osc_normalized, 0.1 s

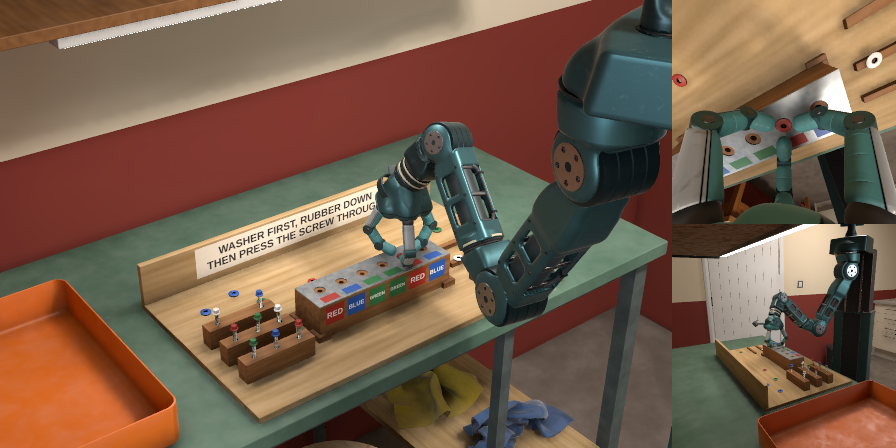R 448 -225 75, 0 0 -100, -100 -8 0, 23, tips 0 -20 136, 17 10 136, -17 10 136. Base. Camera -156 1149 987, 41 -77 -49, -88 -47 -1

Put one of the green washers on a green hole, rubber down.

[0.062, 0.046, 0.036, 0.001, 0.000, 0.045, 0.68, 0.000, 0.000, 0.000, 0.000, 0.000, 0.000, 0.000, 0.000, 0.000, 0.000, 0.000, 0.000]
